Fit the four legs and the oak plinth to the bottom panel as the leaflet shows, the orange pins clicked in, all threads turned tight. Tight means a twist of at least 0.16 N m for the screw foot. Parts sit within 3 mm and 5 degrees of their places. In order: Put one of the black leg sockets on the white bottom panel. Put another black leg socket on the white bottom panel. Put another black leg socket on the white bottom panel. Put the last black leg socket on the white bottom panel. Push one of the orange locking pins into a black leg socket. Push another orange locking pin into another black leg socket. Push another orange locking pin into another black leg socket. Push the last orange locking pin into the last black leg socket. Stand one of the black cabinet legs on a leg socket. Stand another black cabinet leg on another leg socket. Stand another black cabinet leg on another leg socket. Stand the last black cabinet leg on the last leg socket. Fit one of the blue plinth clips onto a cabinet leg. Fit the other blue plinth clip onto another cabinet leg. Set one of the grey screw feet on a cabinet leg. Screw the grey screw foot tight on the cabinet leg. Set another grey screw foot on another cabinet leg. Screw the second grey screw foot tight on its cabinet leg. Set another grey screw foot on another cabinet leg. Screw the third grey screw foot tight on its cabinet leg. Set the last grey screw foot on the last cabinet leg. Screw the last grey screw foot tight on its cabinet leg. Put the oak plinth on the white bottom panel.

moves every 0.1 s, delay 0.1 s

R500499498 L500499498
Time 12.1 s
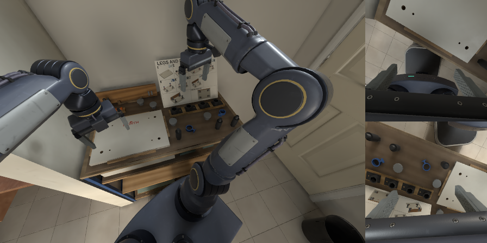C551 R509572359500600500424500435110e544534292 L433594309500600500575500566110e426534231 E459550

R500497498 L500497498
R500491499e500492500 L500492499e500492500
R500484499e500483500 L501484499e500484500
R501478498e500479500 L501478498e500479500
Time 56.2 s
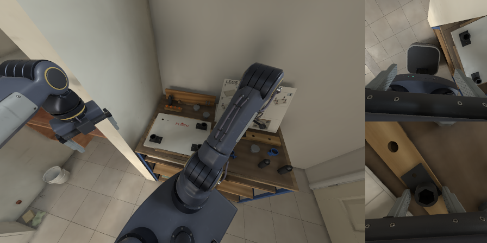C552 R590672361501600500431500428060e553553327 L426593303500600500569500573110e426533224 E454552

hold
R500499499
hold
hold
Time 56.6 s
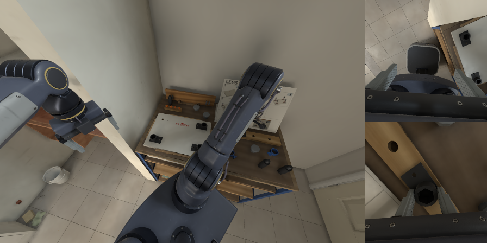C552 R590672361501600499431500428038e553553327 L426593303500600500569500573110e426533224 E454552

hold
hold
R500499499500500500494
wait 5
R500489499
R498479499
R489476503
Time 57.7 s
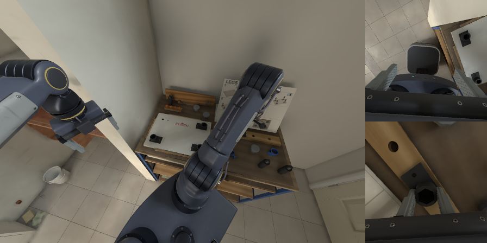C552 R590669361501600499431500428038e552550325 L426593303500600500569500573110e426533224 E454552

R478480507
R464488513
R453494518
R448496520
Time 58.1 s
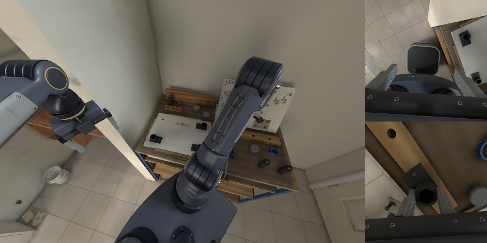C552 R578662366501600499431500428038e545546323 L426593303500600500569500573110e426533225 E454552

R447496520
R448495519
R447495520
R446496519
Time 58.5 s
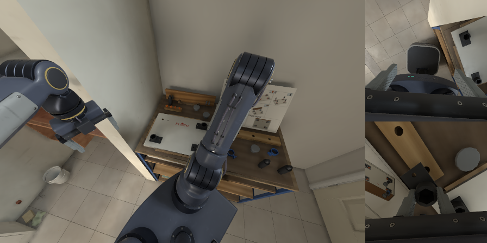C552 R558661374501600499431500428038e540544324 L426593303500600500569500573110e426533224 E454552

R447498518
R445499518
R445500517
R444500515
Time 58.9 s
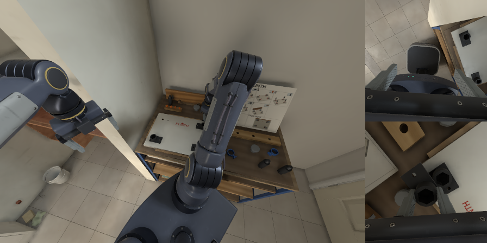C552 R535660382501600499431500428038e535545328 L426593303500600500569500573110e426533224 E454552

R445502513
R445503512
R446504511
R446504511
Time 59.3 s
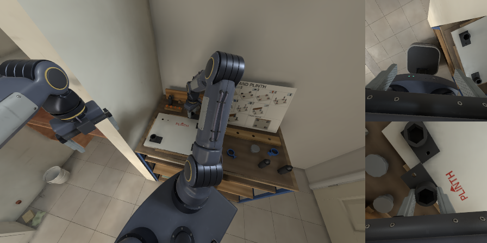C552 R510661389501600499431500428038e526549335 L426593303500600500569500573110e426533224 E454552

R445504511
R445504510
R448504509
R460503507
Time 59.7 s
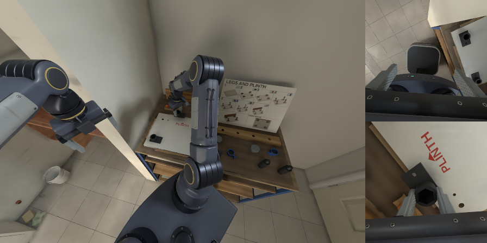C552 R486664394501600499431500428038e515554342 L426593303500600500569500573110e426533224 E454552

R473502505
R487500502e495507505
hold
R501499499
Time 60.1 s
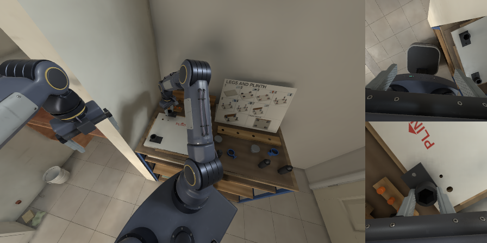C552 R473665397501600499431500428038e508558346 L426593303500600500569500573110e426533224 E454552

hold
hold
hold
R500499498
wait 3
R492499493
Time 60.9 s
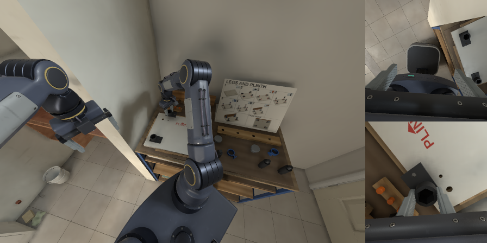C552 R473665397501600499431500427038e508558346 L426593303500600500569500573110e426533224 E454552

R482499488
R476499485500501500500
R476500485
R482502488
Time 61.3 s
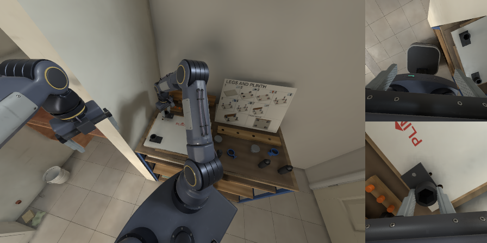C552 R467665393501600499431500428038e505558345 L426593303500600500569500573110e426533224 E454552

R489505491
R495508495
R498510498
R500510499
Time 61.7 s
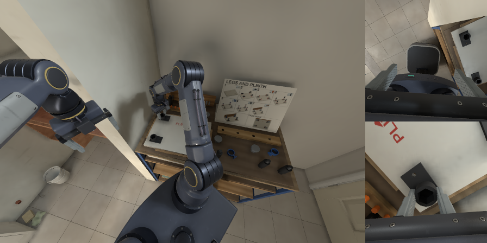C552 R461668390501600499431500428038e501559345 L426593303500600500569500573110e426533224 E454552

R501509499
R501505499
hold
hold
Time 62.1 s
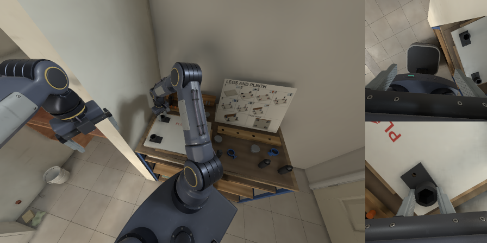C552 R461671390501600499431500428038e500561346 L426593303500600500569500573110e426533224 E454552

hold
R500500499500500500518
hold
hold
hold
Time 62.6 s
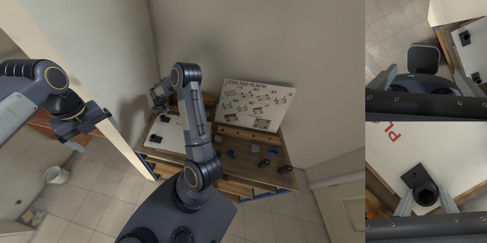C552 R461672390501600499431500428053e500561346 L426593303500600500569500573110e426533224 E454552

hold
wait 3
R500489499
R502480501500500500474
R506477511500498500500
